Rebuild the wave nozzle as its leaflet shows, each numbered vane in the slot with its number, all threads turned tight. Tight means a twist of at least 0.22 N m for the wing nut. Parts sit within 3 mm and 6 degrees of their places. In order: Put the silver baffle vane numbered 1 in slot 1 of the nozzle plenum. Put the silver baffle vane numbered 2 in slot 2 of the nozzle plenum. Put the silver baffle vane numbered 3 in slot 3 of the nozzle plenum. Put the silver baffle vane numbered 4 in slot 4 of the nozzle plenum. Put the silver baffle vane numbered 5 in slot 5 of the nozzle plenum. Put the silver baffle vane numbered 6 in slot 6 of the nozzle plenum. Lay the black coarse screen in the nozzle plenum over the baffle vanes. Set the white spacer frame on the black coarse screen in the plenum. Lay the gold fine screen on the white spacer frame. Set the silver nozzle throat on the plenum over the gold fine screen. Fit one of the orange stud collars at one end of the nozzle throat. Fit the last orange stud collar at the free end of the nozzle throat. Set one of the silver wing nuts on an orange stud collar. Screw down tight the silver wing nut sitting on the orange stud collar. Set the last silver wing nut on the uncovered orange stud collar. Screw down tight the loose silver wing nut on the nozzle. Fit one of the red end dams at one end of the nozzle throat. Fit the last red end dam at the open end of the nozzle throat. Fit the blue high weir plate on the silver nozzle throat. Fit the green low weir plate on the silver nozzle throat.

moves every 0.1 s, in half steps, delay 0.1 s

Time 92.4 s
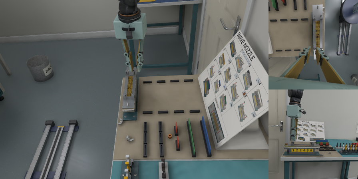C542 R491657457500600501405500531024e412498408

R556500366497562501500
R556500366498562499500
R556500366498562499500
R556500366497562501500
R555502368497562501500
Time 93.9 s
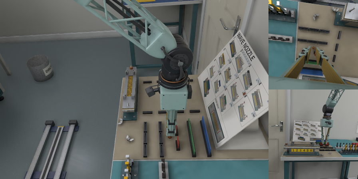C542 R520676385499600500506500600024e435512369

R500506500
R500502500
hold
hold
hold
R501516503
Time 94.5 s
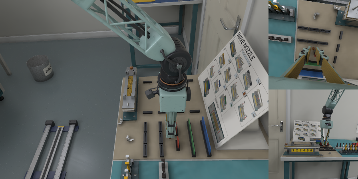C542 R520678385500600500505500600024e436513369

R501530503
R502536501
R500528500501500498476
R500514500
hold
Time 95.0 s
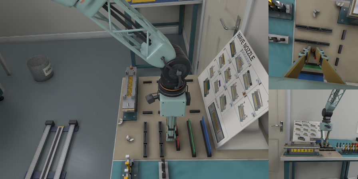C542 R520684385500600500505500600024e438517370

hold
R500500500
hold
R500498500
R500486500
R500470500
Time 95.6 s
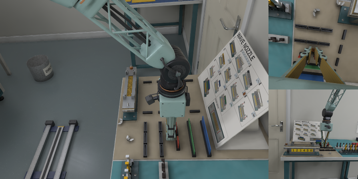C542 R521683385501600500505500600015e437516369

R500440500
R496414502
R483392510
R466390523
R438414543
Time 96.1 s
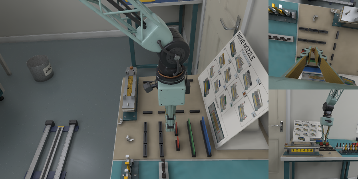C542 R519664387502600501505499600015e428500369

R410444562
R394478576
R389492580
R394500571
R407502563501500506500
